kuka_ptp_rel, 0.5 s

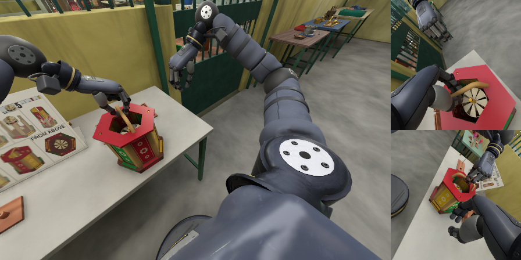R joints 81 66 -53 92 117 -95 -47, 481 -320 271, 0 0 -100, 17 99 0, 14, tips 15 32 124, 24 61 126, 7 61 125, -10 40 66, -21 40 59. L joints 97 14 -81 77 112 -67 -26, 525 -86 247, -2 -3 -100, -2 100 -3, 7, tips 15 -35 125, 24 -57 126, 6 -58 125, -10 -42 56, -22 -41 51. Torso joints 588. Base. Camera 109 -52 537, 49 -44 -75, -66 -75 0

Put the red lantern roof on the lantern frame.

R: GRIP(13.2)
L: PTP_REL {A1 -0.48, A2 0.05, A3 -0.14, A4 0.17, A5 -0.34, A6 0.34, A7 -0.09}
L: GRIP(0.0)
